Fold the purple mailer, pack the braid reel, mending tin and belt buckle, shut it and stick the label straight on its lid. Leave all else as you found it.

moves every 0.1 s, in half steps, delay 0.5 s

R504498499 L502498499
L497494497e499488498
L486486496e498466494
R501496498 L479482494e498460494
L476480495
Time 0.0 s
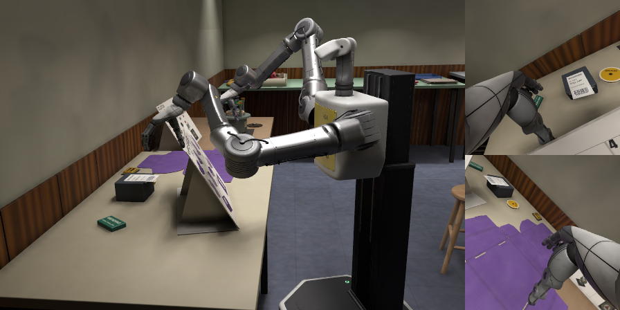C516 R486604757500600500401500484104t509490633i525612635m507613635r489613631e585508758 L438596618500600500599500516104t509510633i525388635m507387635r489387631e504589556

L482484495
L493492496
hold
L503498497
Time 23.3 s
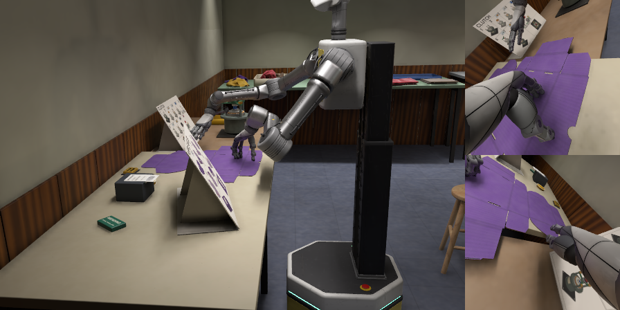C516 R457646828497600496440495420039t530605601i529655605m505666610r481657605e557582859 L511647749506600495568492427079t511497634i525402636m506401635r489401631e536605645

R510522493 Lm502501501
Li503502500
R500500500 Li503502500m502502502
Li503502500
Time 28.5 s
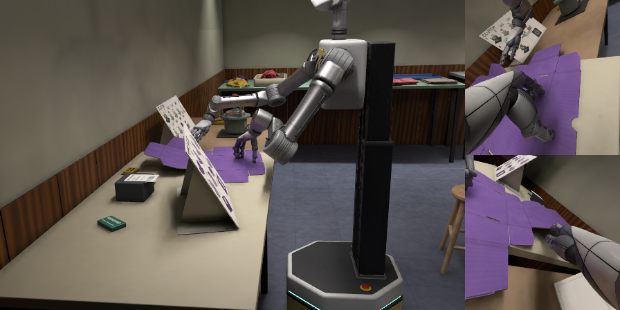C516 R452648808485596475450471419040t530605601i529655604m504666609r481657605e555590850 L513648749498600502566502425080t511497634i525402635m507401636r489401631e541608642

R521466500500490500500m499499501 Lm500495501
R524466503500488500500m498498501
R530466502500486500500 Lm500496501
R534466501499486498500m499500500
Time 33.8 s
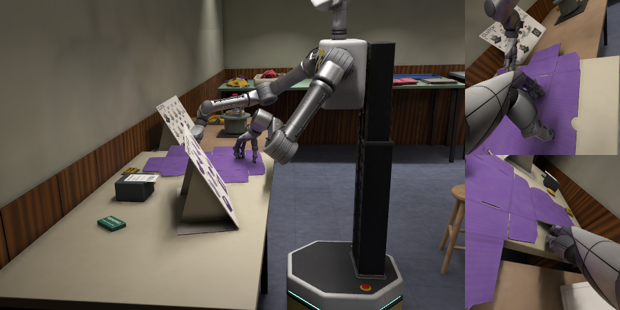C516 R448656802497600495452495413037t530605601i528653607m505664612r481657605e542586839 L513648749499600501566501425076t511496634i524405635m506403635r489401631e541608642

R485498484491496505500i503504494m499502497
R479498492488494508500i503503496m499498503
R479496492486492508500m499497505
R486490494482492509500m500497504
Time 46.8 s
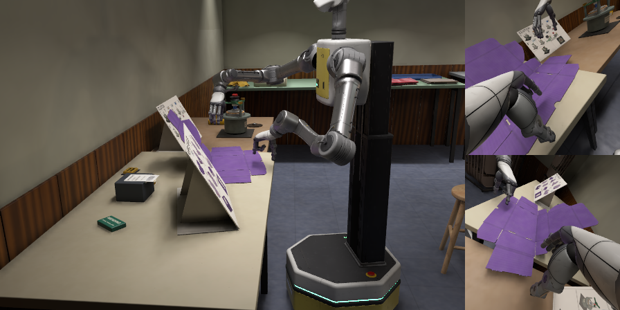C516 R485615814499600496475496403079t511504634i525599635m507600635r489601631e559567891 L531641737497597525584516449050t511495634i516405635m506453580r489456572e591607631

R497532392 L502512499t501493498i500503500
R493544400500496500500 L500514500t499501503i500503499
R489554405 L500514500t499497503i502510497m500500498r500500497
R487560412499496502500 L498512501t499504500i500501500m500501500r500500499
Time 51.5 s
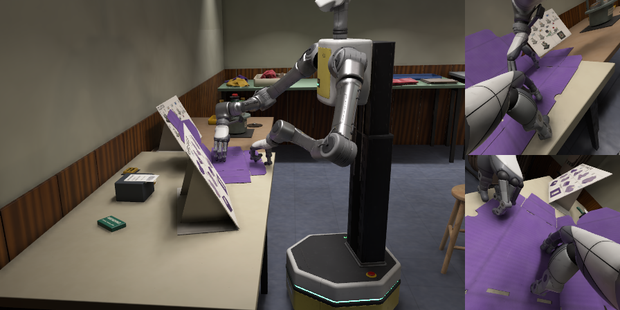C516 R485648758499600500484499401075t511505634i525597635m506596635r489598631e540595852 L527651736497597525585516449022t515476622i517423624m506453580r489456572e591609633

Rm500508502 L498484501
L498494501t500500499
Lt500502500
hold
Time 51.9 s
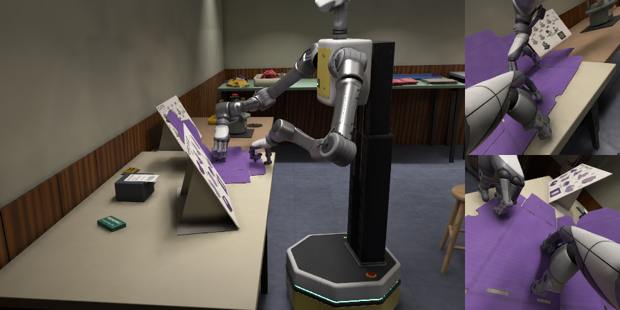C516 R485648758499600499484499401075t511505634i525597635m506596635r489598631e540595852 L526649736497597525585516449023t515477624i517423624m506453580r489456572e591609633

L501500498
L509504483
Rt500502500m500508502 L520510467500502500500
L516520470
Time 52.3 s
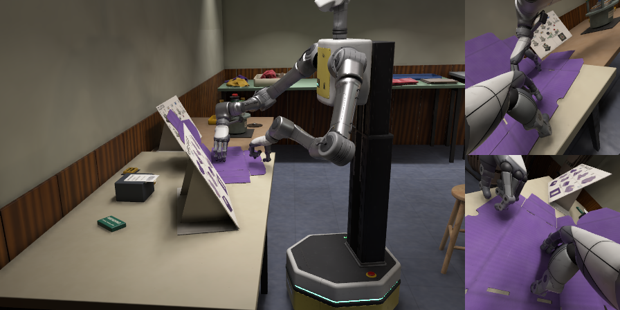C516 R484648758499600499484499401075t511506634i525597635m506596635r489598631e540595852 L526647736497597525584516449019t516473622i517423624m506453580r489456572e590608633

L506526484e511494488
L495522497e498500501
Rm500509502 L489508505
L489504514
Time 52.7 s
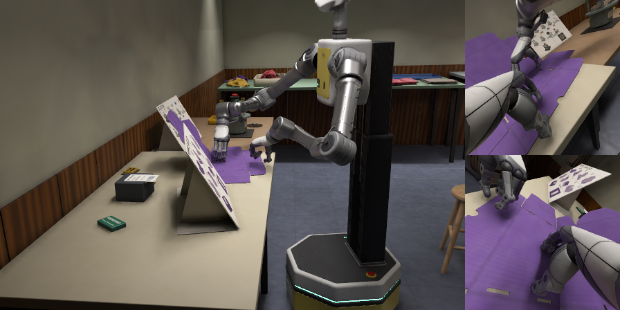C516 R484648758499600499484499401075t511506634i525597635m506597635r489598631e540595853 L529648732497597525584516448021t515475622i517423624m506453580r489456572e593606630

L491504517
L493504519
L493504519
Rm500509501 L495504518
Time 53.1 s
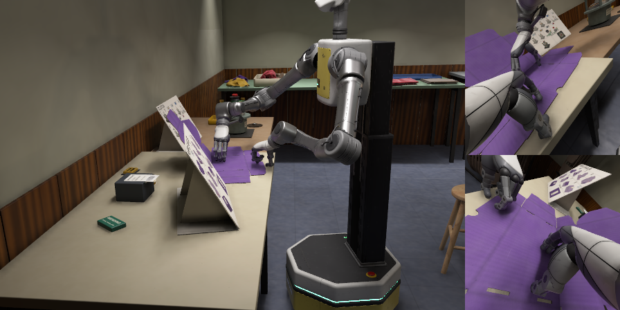C516 R484648758498600499484499401075t511506634i525597635m506596635r489598631e540595853 L528651732497597525584516448021t516475622i517423624m506453580r489456572e593606629

L497504518
L498506515
Lt501497501
Lt501496501
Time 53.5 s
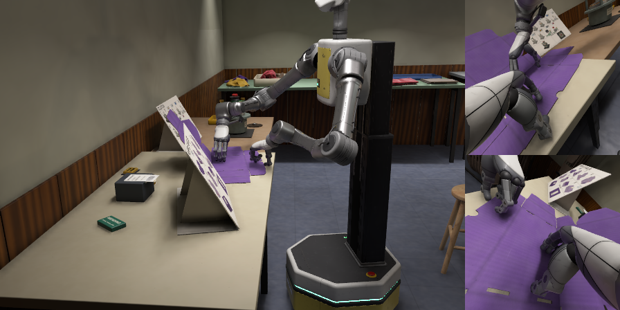C516 R484648758498600499484499401075t511505634i525597635m506596635r489598631e540595853 L526651735497597524584516448023t515478622i517423624m506453580r489456572e591608632

hold
Lt501495501
Rt500501501m500509502
L499504502t501495501
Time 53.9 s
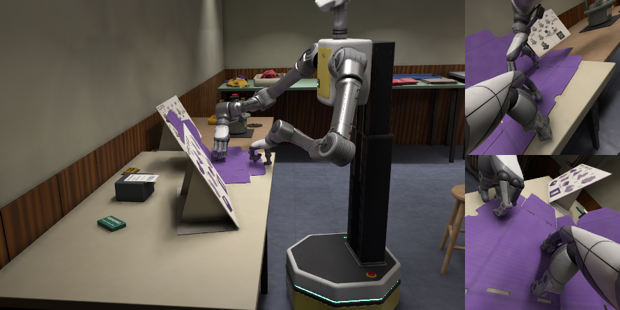C516 R484648758499600499484499401075t511506634i525597635m506597635r489598631e540595852 L526651737497597524584516448023t515477622i517423624m506453580r489456572e590609634

L497502503t501494501
Rt500501500 L497498503
Rm500510501 L497496503t501494500
L497494503
L497492503t501493499
L498490501
Rm500510502 L498492501t502492498
hold
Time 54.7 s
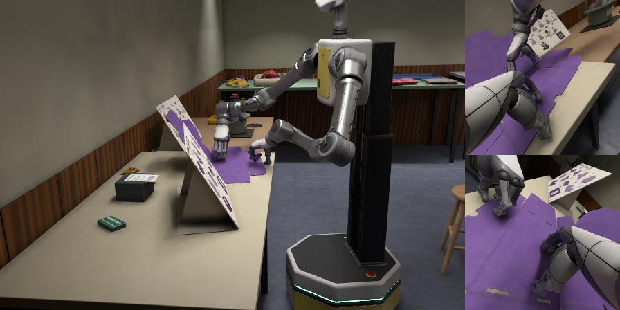C516 R484648758499600499484499401075t511506634i525597635m506596635r489598631e540595852 L526650737497597524584516448023t515477624i517423624m506453580r489456572e590609633

Lt502492497
L497498503
L497496503
L495492504
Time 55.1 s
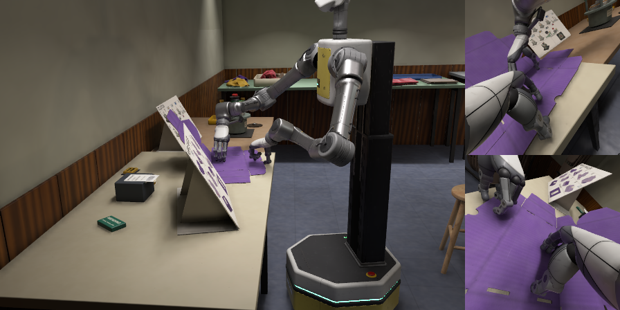C516 R484648758499600499484499401075t511506634i525597635m506597635r489598631e540595852 L526649737497597524584516448023t515477624i517423624m506453580r489456572e590608633

L494486502500500500500t502492498
Rt500501500 L494480502
Rt500501500 L492478502t502491497
Rt500499500 L490476503
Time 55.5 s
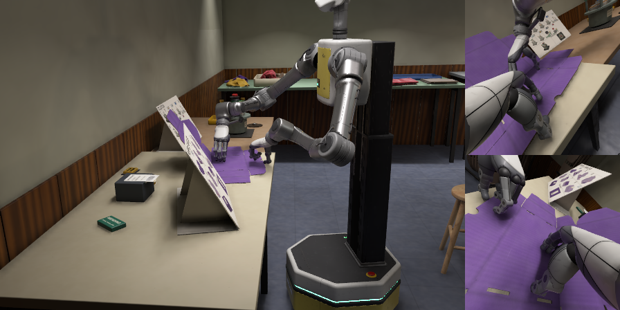C516 R484648758499600499484499401075t511506634i525597635m506597635r489598631e540595853 L526649737497597524584516448022t515476623i517423624m506453580r489456572e590608633

Rt500500501 L490474503
Rt500500501 L488472501
Rt500500501 L485472500
Rt500500499m501511501 L481468499
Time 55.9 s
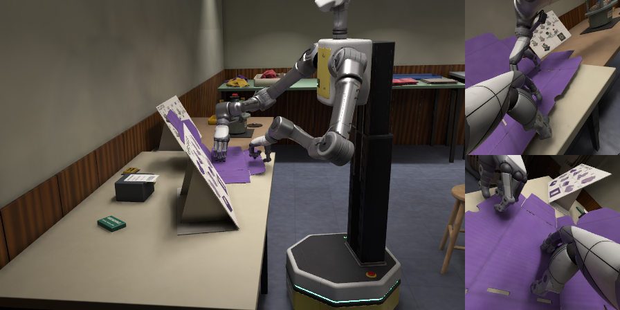C516 R484648758499600499484499401075t511506634i525597635m506597635r489598631e540595853 L526646737497597524584516448022t515476622i517423624m506453580r489456572e588608633

Rt500498499i500499500m500507501 L477466499
Rt500503499i500496500m500501500 L470466496
Rt500510500i500494500m500497500 L465466496
Rt500509500i500496500m500498500 L458470493t501494499e458470493
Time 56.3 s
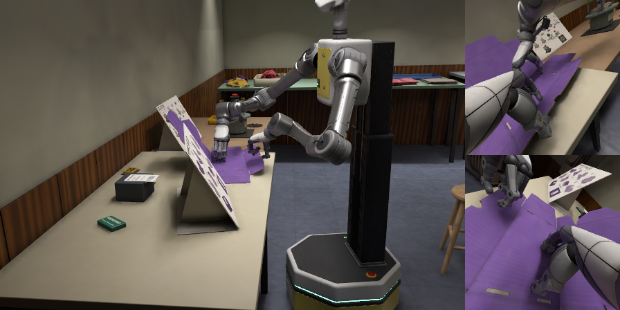C516 R484648758499600499483499401075t511506635i525597635m506596635r489598631e540595852 L524642737497597524584516448021t516475622i517423624m506453580r489456572e585606632

Rt500507501i500498501 L452474493e457468494
Rt500505501i500499501m500499501 L448480492t501497500
Rt500504501m500500501 L448488494
Rt500503500i500499500 L465494496t500499500
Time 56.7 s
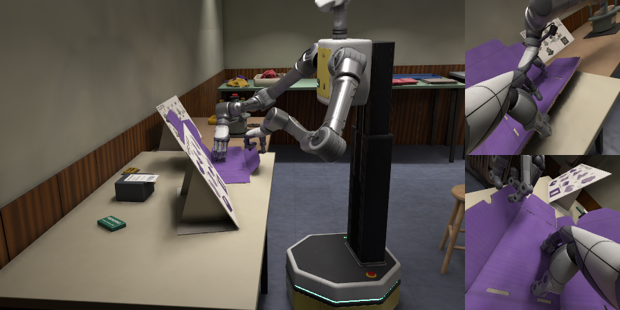C516 R484648758499600499483499401074t511505633i525595635m506596635r489598631e540595852 L519636736497597525584516448018t516473621i517423624m506453580r489456572e579602631

Ri500501500 Lt500501500
Rt500502500 L496498499
Lt500501500
Lt500501500
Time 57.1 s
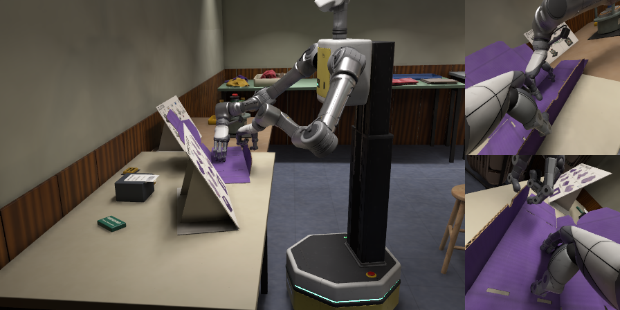C516 R484648758499600499483499401074t511505634i525595636m506596635r489598631e540595852 L508632735497597524584516448017t516471622i517423624m506453580r489456572e572597631

L491512497500496500500t500501500
Rt500501500 L480530495500490500500t500501500
L465536494500484500500
L450530494498482501500
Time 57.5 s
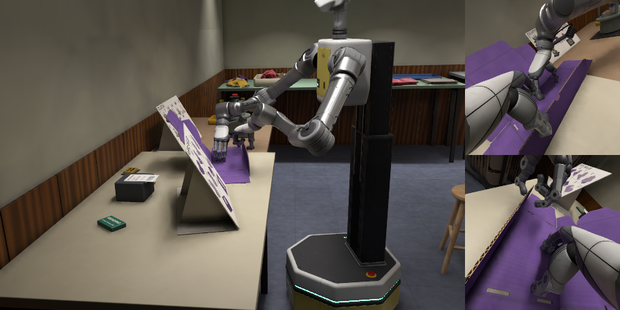C516 R484648758499600499484499401074t511505633i525595635m506596635r489598631e540595852 L508632735497597525584516448019t516473622i517423624m506453580r489456572e571597631

L442526494498480501500
L444530494501480502500t500499501
L455532495501484502500
L467532495501488502500t501497501
L476538495t501494501
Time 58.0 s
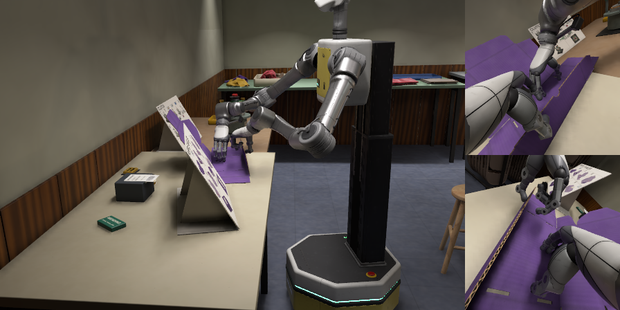C516 R484648758499600499484499401074t511505633i525595635m506596635r489598631e540595852 L503637734495597524588515455022t515476622i517423624m506453580r489456572e572601635

L480542495t501491502
L484540494t502490503e504506505
Lt502488503
Lt502487503
